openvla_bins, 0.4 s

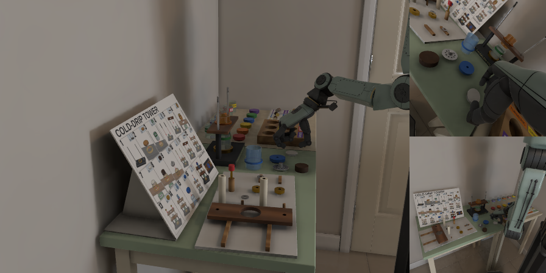R 324 43 1518, 1 95 30, -99 4 -9, 30, tips 22 22 129, 22 90 130, 8 52 89, -13 49 79. Base. Camera 529, -1 -95 -30

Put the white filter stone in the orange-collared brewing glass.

128 150 136 128 128 128 66 128 128 128 128 128 128 128 128 128 128 128 128 128 128 128
